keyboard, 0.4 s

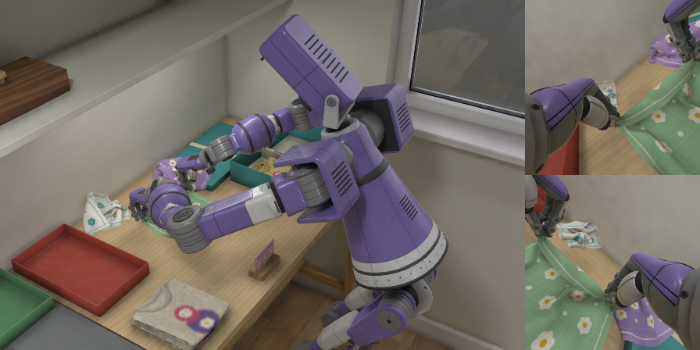R -266 1218 1764, -19 98 8, -92 -21 33, 0, tips 11 39 124, 22 46 124, 2 49 126, -13 47 122. L -375 1218 1605, -15 98 14, 70 20 -69, 0, tips 16 -39 125, 21 -52 126, 6 -47 125, -13 -47 121. Base. Camera 1281, 0 55 83, 100 0 0

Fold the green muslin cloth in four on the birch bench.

R> a26 f10 w15 i1 j4 L> a25 f10 w16 i3 j2
